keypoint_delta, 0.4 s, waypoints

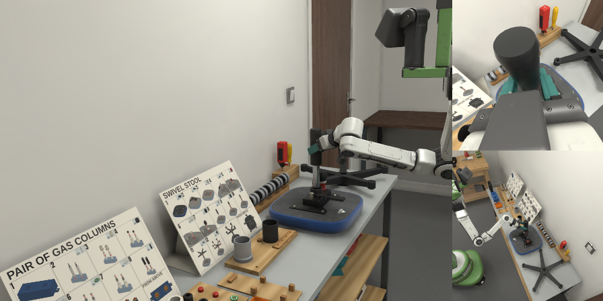R 341 442 1609, -41 50 76, 88 0 47, 48. Base. Camera 729, -2 25 97, 100 6 0

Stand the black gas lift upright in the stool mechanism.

R500509499509500506492500496 B500500500
